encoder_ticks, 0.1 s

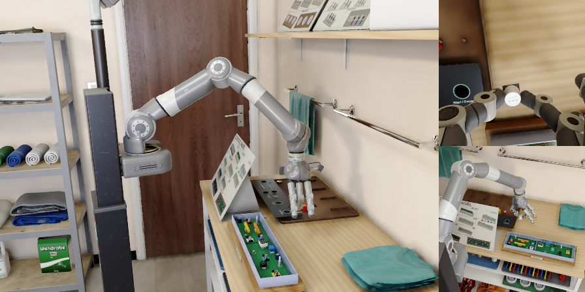R joints 10 55 -38 86 21 59 34, 572 -374 97, -1 -6 -100, -30 -95 6, 18, tips 0 -21 175, 30 95 177, 0 20 178, -30 99 175. Torso joints 822. Base. Camera -190 -1717 738, 31 92 -26, 94 -33 -4
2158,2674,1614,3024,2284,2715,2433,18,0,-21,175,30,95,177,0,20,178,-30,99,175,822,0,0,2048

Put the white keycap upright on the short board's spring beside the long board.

2187,2631,1608,3102,2289,2683,2395,3,0,-12,172,30,95,176,0,3,171,-30,98,175,822,0,0,2048
